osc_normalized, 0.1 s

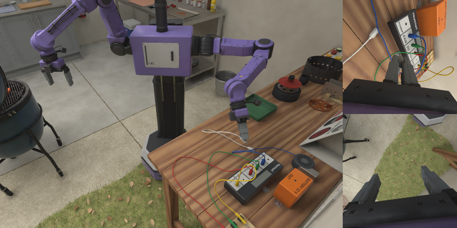R 391 -465 1097, 0 0 -100, 0 100 0, 94. L 556 420 966, 58 25 -78, 80 4 60, 13. Base. Camera 1211 201 1644, -75 -11 -65, -12 99 -3

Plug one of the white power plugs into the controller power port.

[0.000, 0.000, 0.000, 0.000, 0.000, 0.000, -1.00, 0.022, 0.054, 0.011, -0.153, -0.019, 0.104, 1.00, 0.000, 0.000, 0.000]
